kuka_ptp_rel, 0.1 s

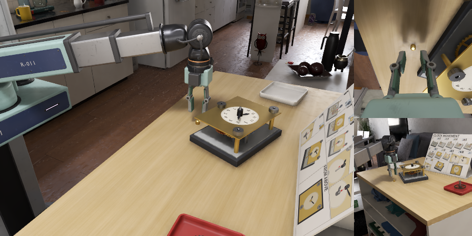R joints -26 99 104 104 0 -99 -71, 642 294 59, 0 0 -100, 99 13 0, 32. Torso joints 558. Base. Camera 996 -444 489, -44 75 -50, 87 50 -1

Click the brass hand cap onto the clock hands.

PTP_REL {A1 0.00, A2 -0.74, A3 -0.6, A4 -0.6, A5 0.00, A6 0.74, A7 0.00}
